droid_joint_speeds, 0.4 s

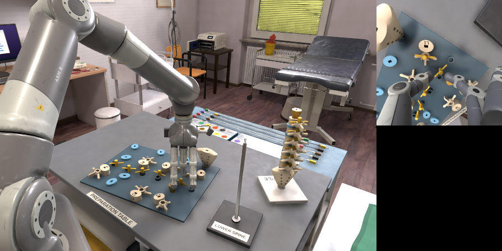R joints -57 44 -40 99 16 61 111, 555 245 859, -3 -5 -100, -56 -83 5, 25, tips 0 -25 176, 30 123 158, 0 23 178, -30 121 160. Torso joints 719. Base. Camera 111 -409 1405, 52 74 -43, 82 -57 1

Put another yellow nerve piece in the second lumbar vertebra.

[-0.07, 0.03, -0.07, 0.09, 0.15, -0.05, 0.32, 0.84, 0.000, 0.000, 0.000, 0.000, 0.003, -0.003, 0.000, 0.000, 0.000, 0.000, -0.002, 0.002, 0.000, 0.000, 0.000, 0.000]
